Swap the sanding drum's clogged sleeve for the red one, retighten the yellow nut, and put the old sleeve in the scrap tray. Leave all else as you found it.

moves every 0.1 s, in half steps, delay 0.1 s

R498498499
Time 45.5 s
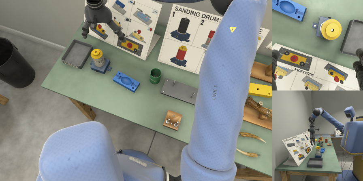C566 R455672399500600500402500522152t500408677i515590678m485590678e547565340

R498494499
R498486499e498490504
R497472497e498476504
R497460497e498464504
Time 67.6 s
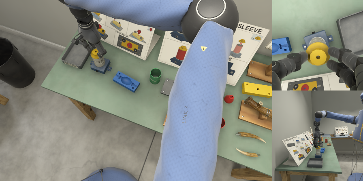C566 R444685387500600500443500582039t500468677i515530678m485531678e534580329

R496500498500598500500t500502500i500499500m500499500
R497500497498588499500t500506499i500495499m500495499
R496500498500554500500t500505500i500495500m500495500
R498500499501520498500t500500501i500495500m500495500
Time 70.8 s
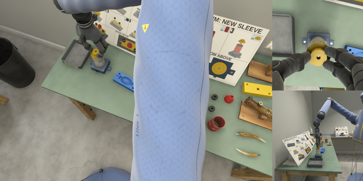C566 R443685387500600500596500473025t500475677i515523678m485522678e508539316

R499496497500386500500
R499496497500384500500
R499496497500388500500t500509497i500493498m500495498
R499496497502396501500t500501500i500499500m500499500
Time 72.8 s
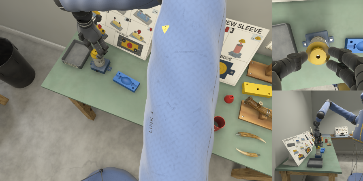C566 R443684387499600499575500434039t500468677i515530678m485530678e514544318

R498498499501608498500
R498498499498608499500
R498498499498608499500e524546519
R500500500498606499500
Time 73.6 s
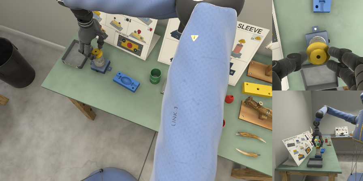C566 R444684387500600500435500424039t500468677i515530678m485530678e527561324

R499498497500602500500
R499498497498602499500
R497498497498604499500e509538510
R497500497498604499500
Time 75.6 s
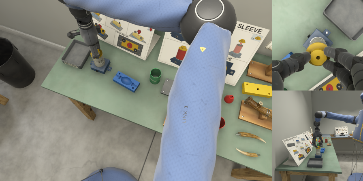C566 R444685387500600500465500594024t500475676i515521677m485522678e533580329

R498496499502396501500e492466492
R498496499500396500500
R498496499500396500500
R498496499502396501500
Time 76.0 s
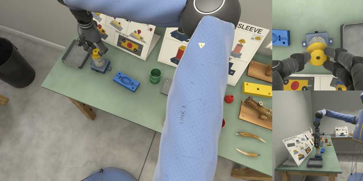C566 R444685387500600500410500544024t500475676i515521677m485522678e532573328

R498496499502396501500e486466492
R498496499502396501500
R496496498500398500500
R496496498500396500500e477466492
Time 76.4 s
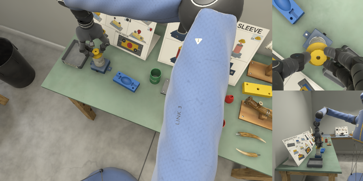C566 R444685387499600500404499471024t500475676i515521678m485522678e529566326

R496496498502396501500
R496496498502398501500
R496496498502396501500e472466490
R496496498502396501500
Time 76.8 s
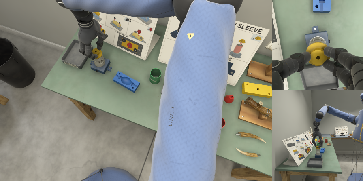C566 R444685387499600499458499409024t500475676i515521678m485522678e524556323

R496496498502392501500
R496496498500392500500e464462488
R496496498500392500500
R495496496502394501500
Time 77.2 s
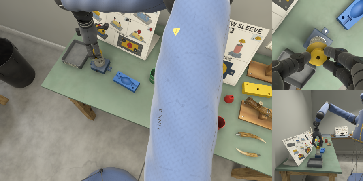C566 R444685387500600499525499403024t500475676i515521678m485523678e518549321

R497496497502390501500e462464483
R497496497502390501500
R497496497502390501500
R497496497502388501500e453466482
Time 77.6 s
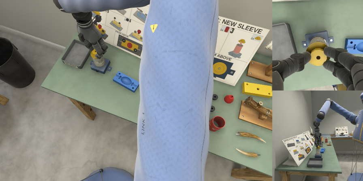C566 R443685387500600499587499450024t500475676i515521677m485522678e510541317

R497496497500386500500
R497496497500388500500
R499496497502386501500
R499496497501386503500t500510497i500494498m500492498e446474478
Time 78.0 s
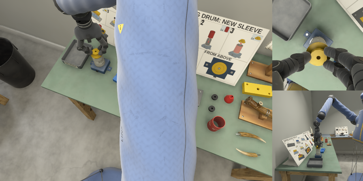C566 R443685387501600500595499530024t500475676i515522677m485523678e500533312

R499496497499394502500t500503499i500498499m500498499
R499496497500400500500t500499500i500501500m500501500e459488488
R499498497500432500500t500498500i500502500m500502500
Rt500497500i500503500m500503500
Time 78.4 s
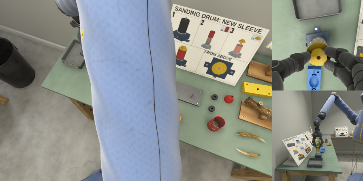C566 R443685387501600500550500587027t500474677i515523678m485524678e489527308

Rt500496500i500505500m500504500
Rt500495500i500506500m500505500e509510509
R496496498500532500500t500497500i500504500e556530527
R496496498500574500500m500502500e611564551
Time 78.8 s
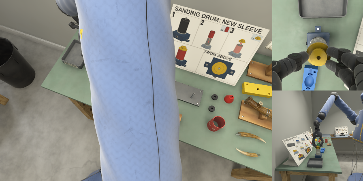C566 R443685387501600500547500588037t500469677i515529678m485529678e489527307

R500498500500598500500e628592561
R502496501500606500500e594584548
R498496499499608497500
R495494498499608497500
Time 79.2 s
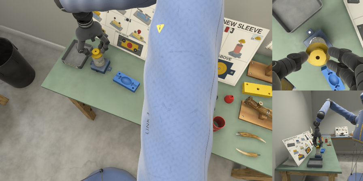C566 R444684387499600500593501536039t500468677i515530678m485530678e512541317

R493498497499606497500
R497498501500608500500
R499500502500606500500
R500498500498606499500
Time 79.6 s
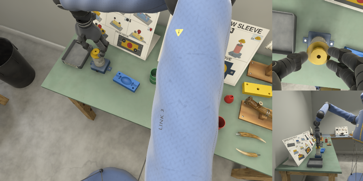C566 R443684387500600500592500460039t500468677i515530678m485530678e520550321

R498498499498606499500e517542516
R496498498499606497500
R498498499499600497500e509528510
R498500499500592500500
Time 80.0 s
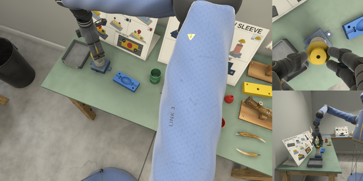C566 R443684387500600499538500407039t500468677i515530678m485530678e525559324

R501500498500588500500e511528509
R499502497498594499500
R499500497498600499500t500505500i500496500m500495500
R497502497500602500500i500498500m500497500
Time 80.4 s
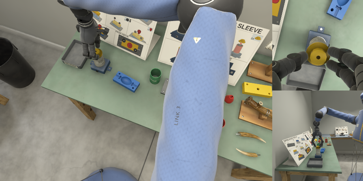C566 R444684387499600499472499404039t500469677i515530678m485530678e528564325

R499500497501596498500t500505499i500497500m500497500e509536510
R499498497499560497500t500505500i500496500m500495500
R496496498498524499500t500505500
R496498498t500499500i500496500m500495500
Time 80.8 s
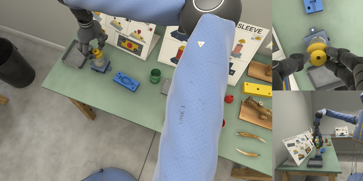C566 R444685387500600500426500433028t500474677i515525678m485525678e531571327

Ri500499500m500496500
R496500498500492500500t500506498i500497499m500497499
R498498499500458500500t500513497i500494498m500494498
R499498497502420501500t500512497m500495498
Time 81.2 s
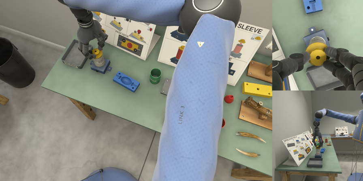C566 R444685387499600499429499430026t500474676i515524678m485522678e531571327

R497496497502402501500t500509497e484466493
R497496497503398499500t500510496i500494498m500493497
R495496496501398498500t500512496i500493498m500492497
R497494497500396500500t500514495i500492498m500491497
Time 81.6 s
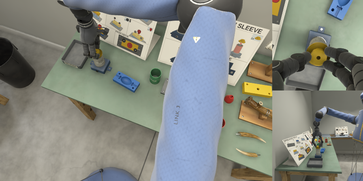C566 R444685387500600500490500400024t500476676i515523677m485522678e528565326

R497494497500394500500e477462488
R498494495502394501500
R498492495502392501500
R498494495500392500500e469460486
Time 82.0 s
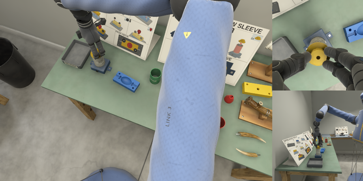C566 R444685387500600500562500421023t500476676i515522677m485521678e523556323

R498492495500392500500
R498492495500392500500
R500494496502390501500
R500492496502392501500e464460482
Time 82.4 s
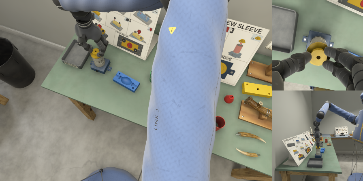C566 R443685387501600500600499498023t500476676i515522678m485522678e515546319

R500492496500392500500e460460482
R500494496500392500500e457464483
R499498497500392500500
R499498497500394500500
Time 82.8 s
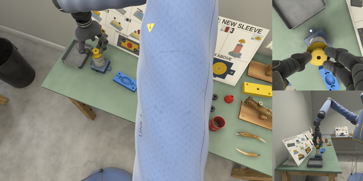C566 R444684387501600500578500562023t500477676i515523678m485522678e509538316

R501496498500424500500
hold
R499498497502494501500
hold
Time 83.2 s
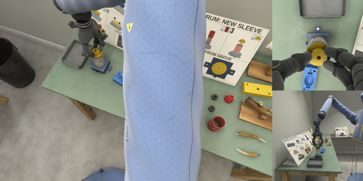C566 R444684386501600500545500589023t500477676i515523678m485522678e503533313

R499498497500500500500
hold
hold
R498490499
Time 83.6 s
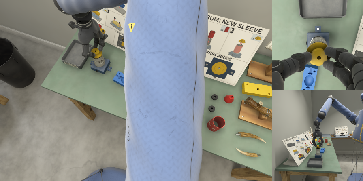C566 R444684386500600500544500590023t500477676i515523678m485522678e503533313

R498480499
R497466492500506500500
R495454482500514500500
R487454455500524500500
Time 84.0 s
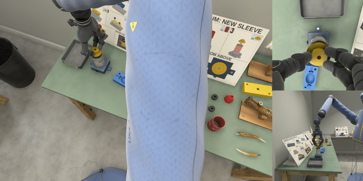C566 R444679386500600500547500588023t500477676i515523678m485522678e504531311

R479466423500534500500t500512496i500491497m500490497
R478486403498538499500
R476506397498538499500e523494493
R476536406498538499500
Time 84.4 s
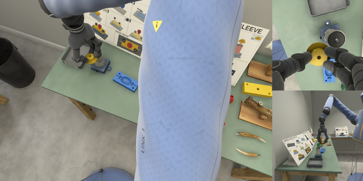C566 R439675367500600501569499572023t500477676i515523678m485522678e511525306

R479564419498540499500
R484586443498540499500
R487598459497538501500
R492602474497538501500e497578551
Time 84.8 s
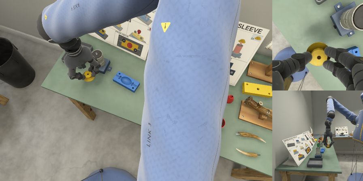C566 R436689355501600500585499552023t500477676i515523678m485522678e512532311

R496600485500536500500
R497584492500528500500
R498564495500516500500
R498544499
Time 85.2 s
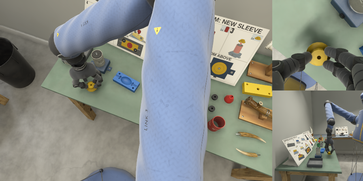C566 R436708352500600499595500531023t500477676i515523678m485522678e512547320

R498530499503502499500t500510497i500492497m500491497
R498518499t500505499i500496499m500496499
R497508497t500499500i500501500m500501500
Rt500499500i500502500m500502500
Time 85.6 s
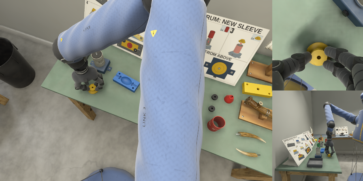C566 R436715352501600500595499530024t500476677i515523678m485522678e511553323

Rt500498499i500503500m500503500
R498498499t500497499i500504500m500504500
Rt500491500i500509500m500509500
hold
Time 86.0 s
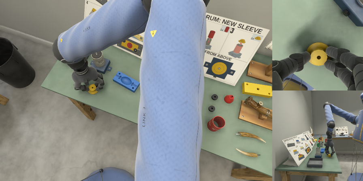C566 R436715352501600500595499530031t500473676i515527678m485526678e511553324

Ri500505500
Rm500502500
R498482499t500491500i500508500m500509500
R498458499t500487500i500513500m500513500
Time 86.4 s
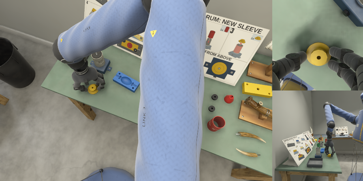C566 R436715352501600500595499530045t500466676i515533678m485533678e511553324

R499428502i500511500m500511500e511452474
R500404504e515438465
R502390516e518434460
R503388528e517440462
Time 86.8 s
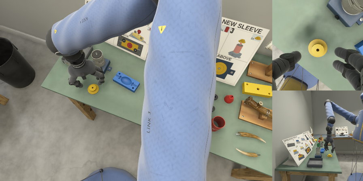C566 R436698353500600500595499530068t500454676i515545678m485545678e513544318

R509404550e509454469
R514418572e503468479
R517446591e493492495
R518472602e483512510
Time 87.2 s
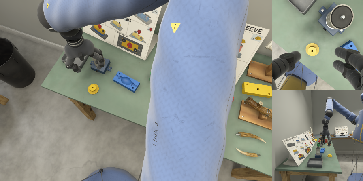C566 R439680365500600500595500530069t500453676i515545678m485545678e515533311

R520510603e476532524
R517540591e482556540
R510566557e504582550
R505582524t500502500i500498500m500498500
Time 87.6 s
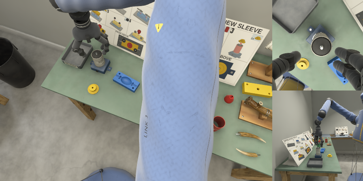C566 R443683385500600499595500530069t500453676i515545678m485545678e512538315

R500574500t500510500i500490500m500490500
R495552496t500512500i500488500m500488500
R495526496t500512500i500488500m500488500
R497510497502500501500t500502500i500498500m500498500
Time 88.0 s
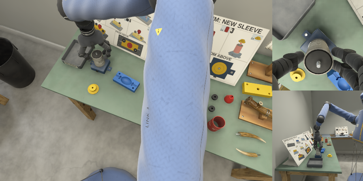C566 R443697387501600499595500530051t500463676i515536678m485536678e513550322

Rt500506499i500495499m500496499
Rt500511497i500491498m500492498
Rt500513497i500490498m500490498
R498484499t500514497i500488498m500489498
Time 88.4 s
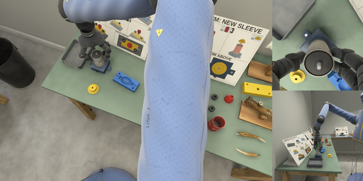C566 R443697387500600500595500530046t500466676i515534678m485534678e513551322

R498464499
R499444497
R497434497t500513496
R496430498
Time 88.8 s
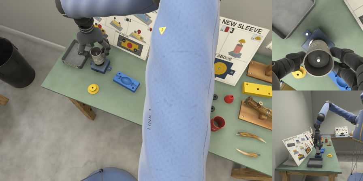C566 R443690387500600500595500530045t500466676i515534678m485533678e514548320

R496430498
R488424503
R474418510
R448432523
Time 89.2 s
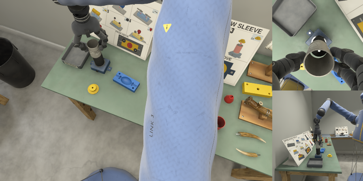C566 R442675387500600500595500530045t500466676i515534678m485533678e514539315

R420462537
R404494545
R400512548
R412534542e418572538
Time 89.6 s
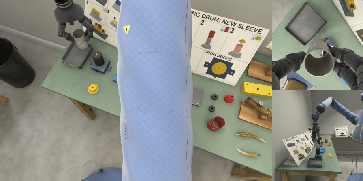C566 R424669397500600499595500530045t500466676i515534678m485533678e494541317

R423558536e432592544
R445580526e456602546
R464588517e472592538
R482576507e491578531
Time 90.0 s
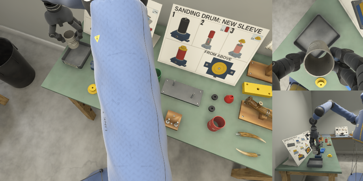C566 R412681403500600499595500530045t500466676i515534678m485533678e484555324

R492556499e502564525
R499530497e510546517
R502510496
R501500498
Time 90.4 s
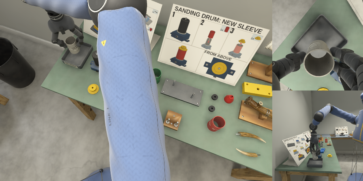C566 R410692404500600499595500530045t500466676i515534678m485533678e484567329

hold
hold
R499498497
hold
R502498496
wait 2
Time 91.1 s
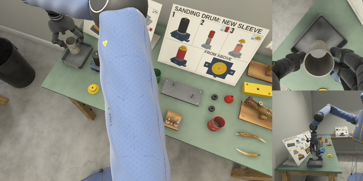C566 R410692403500600500595500530045t500466676i515534678m485533678e485568329

hold
R499516497
R499536497
R499550497
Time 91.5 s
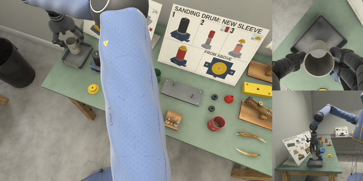C566 R410693403500600500595500530045t500466676i515534678m485533678e485569329

R501548498
R501538498
R501526498502500501500t500510498i500491498m500492498
R499514497t500503499i500497499m500497499
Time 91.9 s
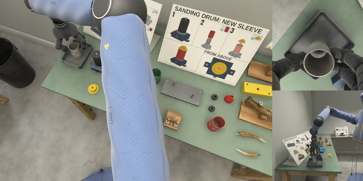C566 R410704403500600499595500530045t500466676i515534678m485533678e484575331

R499506497t500499500i500501500m500501500
R499500497t500498500i500502500m500502500
Rt500497500i500503500m500503500
Rt500496500i500504500m500504500
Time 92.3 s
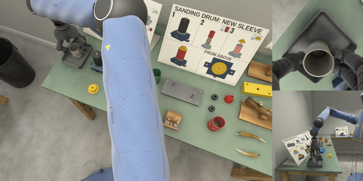C566 R410706403500600500595500530048t500464676i515535678m485534678e485576332

Rt500492500i500508500m500509500
hold
Ri500504500m500505500
hold
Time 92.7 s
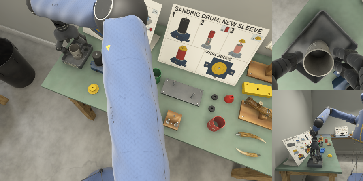C566 R410706403500600500595500530062t500457676i515542678m485542678e485576332

R501482498
R501460498t500498500i500502500m500502500
R501428498t500495500i500505500m500505500
R504402495500502500500
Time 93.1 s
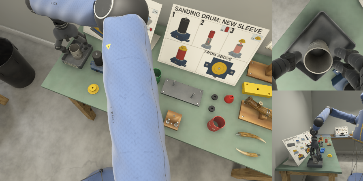C566 R411703403500600500595500530066t500455676i515543678m485543678e486574331

R527392484500504500500
R555398465498504499500
R584422450498504499500
R603448441498504499500
